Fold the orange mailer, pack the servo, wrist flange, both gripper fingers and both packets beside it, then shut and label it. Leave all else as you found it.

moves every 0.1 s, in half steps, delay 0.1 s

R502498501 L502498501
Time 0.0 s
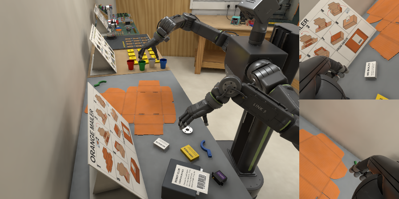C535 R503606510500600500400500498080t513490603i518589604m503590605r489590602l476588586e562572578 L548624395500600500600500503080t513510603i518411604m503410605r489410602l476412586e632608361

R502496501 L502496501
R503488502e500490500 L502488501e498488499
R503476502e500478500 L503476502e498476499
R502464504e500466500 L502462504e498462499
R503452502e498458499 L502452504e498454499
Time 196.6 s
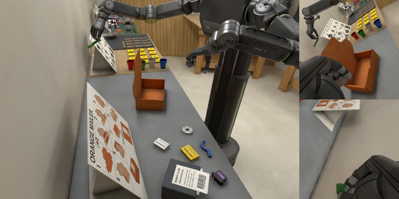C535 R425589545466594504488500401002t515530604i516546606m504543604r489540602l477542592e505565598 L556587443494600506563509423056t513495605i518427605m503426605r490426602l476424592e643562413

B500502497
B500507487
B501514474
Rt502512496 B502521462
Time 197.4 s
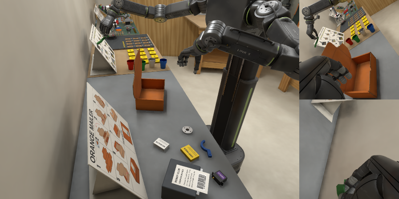C535 R436589568468594510470500405001t513530604i516546606m504543604r489540602l477542592e521565604 L546587443496600507548509413056t513495605i518427605m503426605r490426602l476424592e629562399

B505541425
B505541424
B505540426
B504538430
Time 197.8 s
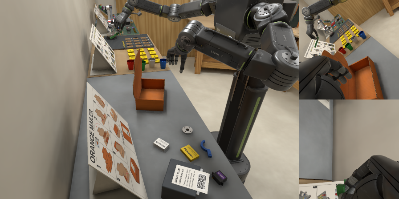C535 R454589592471594517449500414002t513530604i516546606m504543604r489540602l477542592e545565608 L533587446497600508527509404056t513495605i518427605m503426605r490426602l476424592e604562385

R502498501 B504535436
B503531444
B502525454
Rt501512496 B502518466
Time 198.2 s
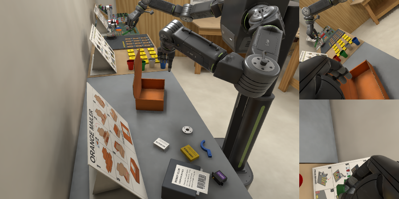C535 R473589608474594522434500425002t513530604i516546606m504543604r489540602l477542592e566565607 L524587450499600509509509401056t513495605i518427605m503426605r490426602l476424592e581562377

B501512479
B500505491
hold
hold
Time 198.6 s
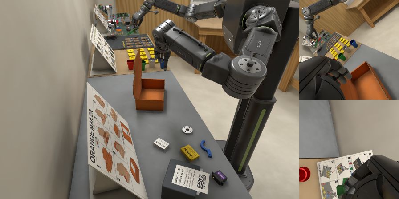C535 R479589612476594524430500428001t512530604i516545606m504543604r489540602l477542592e574565606 L521587451500600509504509400056t513495605i518427605m503426605r490426602l476424592e572562375

hold
hold
hold
hold
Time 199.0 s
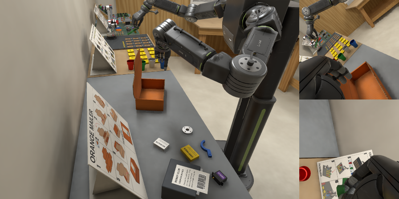C535 R479589613476594524430500428002t512530604i516545606m504543604r489540602l477542592e574565606 L521587452499600509504509400056t513495605i518427605m503426605r490426602l476424592e572562375

hold
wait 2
Le499478495
Le500454488
Le497440489
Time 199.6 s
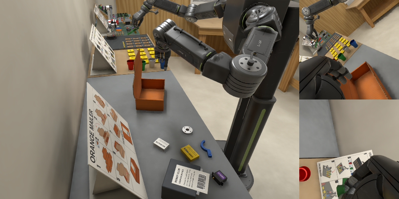C535 R479589613476594524430500428002t512530604i516545606m504543604r489540602l477542592e574565606 L521587452499600509504509400056t513495605i518427605m503426605r490426602l476424592e572561375

Le499440490
Le496444495
Le499444495
Rt503512496m500499499 Le497448498
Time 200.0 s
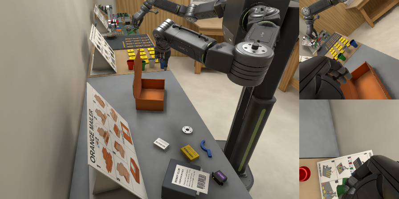C535 R479589613476594524430500428002t512530604i516545606m504543604r489540602l477542592e574565606 L521587452499600509504509400056t513495605i518426605m503426605r490426602l476424592e572550373

Re496496500 Le497448501
Re497496501 Le495448504
Le493446508
Le496444507
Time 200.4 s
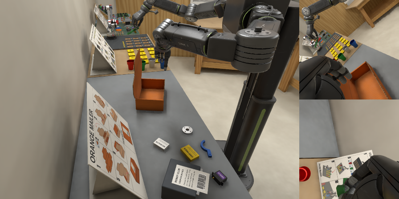C535 R479589613476594524430500428001t512530604i516545606m504543603r489540602l477542592e574564606 L521587452499600509504509400056t513495605i518426605m503426605r490426602l476424592e572541372

Le493442512
Le494440513
Le491438518
Le492438521
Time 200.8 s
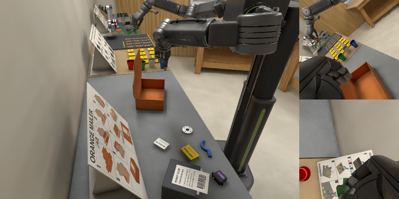C535 R479589613476594524430500428001t512530604i516545606m504542603r489540602l477542592e574564607 L521587452499600509504509400056t513495605i518427605m503426605r490426602l476424592e571531374

hold
Rt504512496m500501500
hold
hold
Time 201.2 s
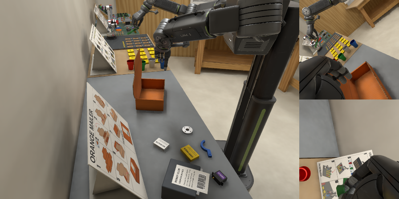C535 R479589613476594524430500428001t512530604i516545606m504543603r489540602l477542592e574564607 L521587452499600509504509400056t513495605i518427605m503426605r490426602l476424592e571523376

R524512461500498500500t502511497m500500501 L524516465499496502500e533530473
R548524421 L542534432498490503500e572568448
R566534392498496499500t502513495 L559546407498486503500e605596435
R571534384498494499500t503515495i500486494m500499500e557528518 L563548400495484504500e615600446
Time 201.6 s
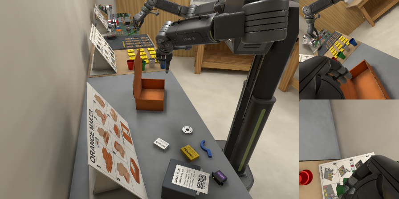C535 R482592607476594524431500428002t512530604i516545606m504543603r489540602l477542592e579566609 L524590447498600508506508401056t513495605i518426605m503426605r490426602l476424592e577528372

R568536384497494498500t504517493i500485493m500499499 L561548399495484504500
R566540388498494496500t504518493i501484492m500498499 L556548401493486503500
R565540390m500499499 L556548401493486503500e618558487
R566540388495494497500t505516494i498486494 L558550402493486503500
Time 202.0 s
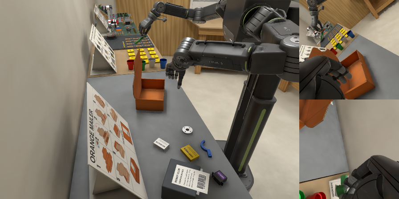C535 R494598587475594523433500426000t511531604i519545606m504542603r489540602l477542592e589570612 L534598429495600506515507401056t513495605i518426605m503426605r490426602l476424592e599545363

R568538389 L561550399493484503500
R568536389497494498500 L560548401493484503500
R568536389498494496500t504517493i493489496m500498500r500498500l500498500 L560548401493486503500
R566536388 L558548402493486503500
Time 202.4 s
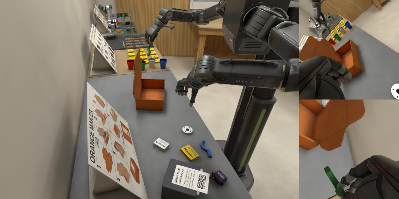C535 R505605567476595521435500424000t510534603i524543605m504542603r489540602l477542592e593574612 L544608411492600503525505403056t513495605i518426605m503426605r490426602l476424592e620553364

R561538388497496498500 L558548402493486503500e582522527
R555538386497496498500i497483493 L558548402495486504500e574522529
R543534383497494498500 L559548403495486504500e568520530
R530532382 L560548401495484504500e558514528
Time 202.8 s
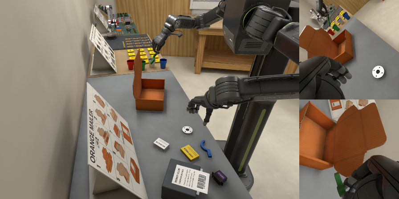C535 R516612546477595519437500423000t510534603i517548607m504541603r489538602l477540592e592582607 L554616393489599499533503406056t513495605i518426605m503426605r490426602l476424592e636557369

R511526382498496499500 L560550401493484503500e545516525
R497524386498496499500t502515494i502483494m500502501e438544425 L559550400495484501500e538516523
R484520387498496499500t501512496i502484495m500503502e426520429 L558548402493486503500e528518519
R476520389498496499500t501514495m500500501e422508429 L553544408495486504500e520518517
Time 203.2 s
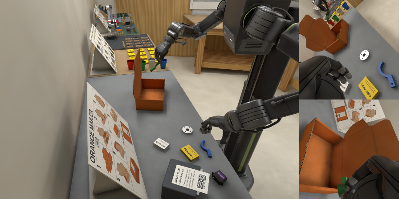C535 R519617525477596518439500421000t510534603i517548607m504541603r489538602l477540592e584593595 L564625375487599496542502409056t513495605i518426605m503426605r490426602l476424592e645560373

R472518392498496499500t504516493i496488495m500498499e431512418 L540530438
R471520393t507518492i497487494m500497498e443520409 L520514470
R474526397e456522407
R474536404498498499500i497485494m500495499
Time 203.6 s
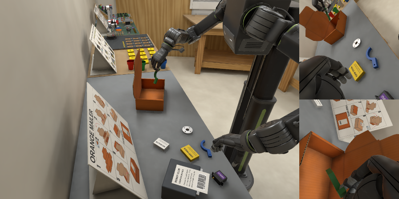C535 R514621505478596517440501420000t507535603i519545606m503543604r489538602l477540592e571595580 L571631363486599494547501412056t513495605i518426605m503426605r490426602l476424592e647563376

R477546415
R478556428 L503498502
R484566446
R489572465t508516494m501494497
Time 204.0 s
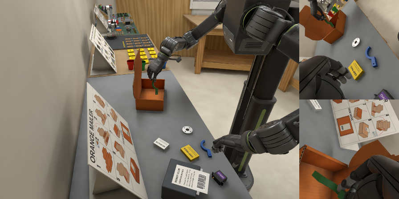C535 R509629488479596517441501419000t507537602i522540605m502544605r489538602l477540592e566599565 L571632363486599493547501412056t513495605i518426605m503426605r490426602l476424592e647563376

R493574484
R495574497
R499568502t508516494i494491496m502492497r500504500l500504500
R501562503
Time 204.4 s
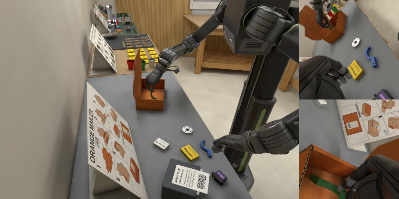C535 R507642483479596517441501419000t506538602i522540605m502545606r489538602l477540592e568602559 L572632363486599493547501412056t513495605i518426605m503426605r490426602l476424592e648563376

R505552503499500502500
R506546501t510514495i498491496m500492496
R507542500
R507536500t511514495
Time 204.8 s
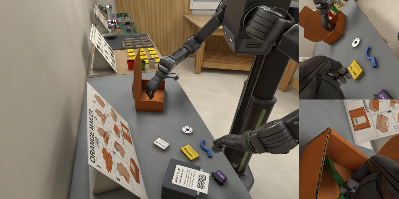C535 R507652483478596516441500419000t503538602i518541605m503544607r489542602l477544592e570604558 L572632363486599493547501412056t513495605i518426605m503426605r490426602l476424592e647563376

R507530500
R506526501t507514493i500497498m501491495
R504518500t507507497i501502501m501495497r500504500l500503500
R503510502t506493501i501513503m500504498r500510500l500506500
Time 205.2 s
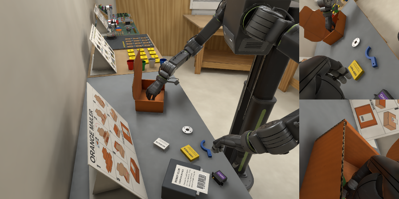C535 R508658483478596516441500419000t507541602i516534602m503546607r489542602l477544592e572606556 L572632363486599493547501412056t513495605i518426605m503426605r490426602l476424592e648563376

Rt505483503i501520503m500510500r500513500l500512500
Rt506481504m500508500
Rt507479504i501515502m501506499l500507500
Rt509480504i501514502
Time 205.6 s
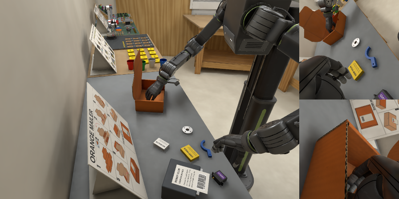C535 R508658482477596516441499419002t507536601i517546603m503554606r489554602l477554592e572606556 L572632363486599493547501412056t513495605i518426605m503426605r490426602l476424592e647563376

Rt510481503i501515502l500502500
Rt504494502i500514503m500499500
Rt498504500i500514503m500498500
Rt497507499i500514503
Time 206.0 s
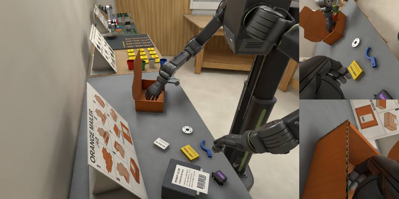C535 R509658482477596516441499419027t516516605i518552603m503559606r489556602l477558592e573606556 L572631363486599493547501412056t513495605i518426605m503426605r490426602l476424592e648563376

Rt498505499i501514503m501495499
Ri501515503
Ri501516503m501494499
Ri501517503
Rm501492498
Ri501518503 L497500501
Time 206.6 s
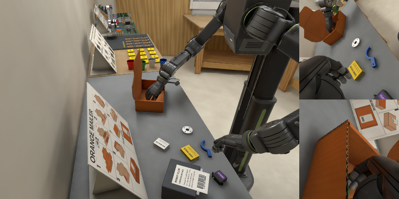C535 R509658482477596515441499419021t513522604i518553604m503559606r489556602l477558592e573606556 L572631363486599493547501412056t513495605i518426605m503426605r490426602l476424592e647563376

Rm501491497 L496500502
Ri500519503m501490497
Ri500519503
Ri500520503m502489497
Rm502488496
Ri500521502m502487495
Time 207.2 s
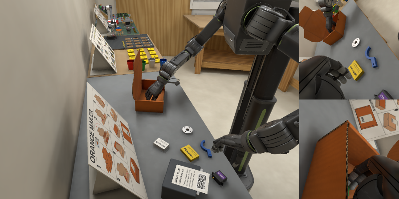C535 R509658482477596515441499419021t513522604i518553606m503560607r489556602l477558592e573606556 L572632363486599493547501412056t513495605i518426605m503426605r490426602l476424592e647563376

R498506503496498500500i500522501r500501500
R499500502485496498500i500523501
R500494500475494499500t499499500i500525501m502487494r500502500l500501500
R500486500468494499500m502485493r500501500
R501486498468492499500t500498500i499510499m501494496r500502500l500502500
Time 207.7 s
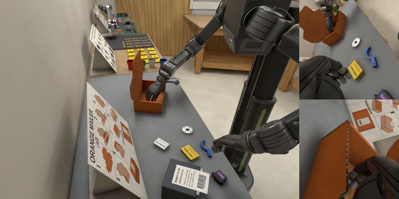C535 R509658482477597507443493418025t513522604i519565607m503556605r489557602l477558592e573606559 L571632363486599493547501412056t513495605i518426605m503426605r490426602l476424592e647563376

R502492497468490499500i500488499m499507503
R500500496469488500500t500503499i500505499m499510504r500506500l500506500
R499504495469488500500t500498500i500505499m499509503r500501500l500502500
R498504492471488498500t500497500i500501499m500506501r500501500l500502500
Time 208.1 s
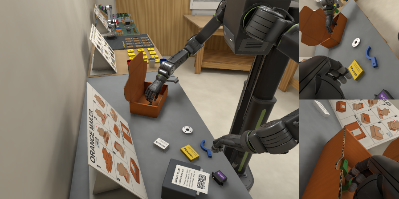C535 R509657480478597487448477418028t513521604i518570606m504554604r489560602l477561592e574605564 L571632363486599493547501412056t513495605i518426605m503426605r490426602l476424592e647563376

R501504491469488497500t500496501i500491500
R493504496477492500500i500489500
R484502500489498503500i500489499
R479502499497502505500t500505499i500500499m500499500
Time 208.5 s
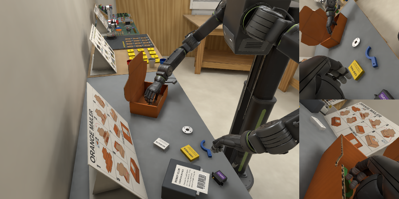C535 R508657478480593469454463420033t513518605i518568606m504560605r489561602l477563592e568600567 L571632363486599493547501412056t513495605i518426605m503426605r490426602l476424592e647563376

R478500498501502505500t500500499i500496500m500501500 L502498501
R476500497503502507500t500499500
R476498497505504508500
R477498495505504510500
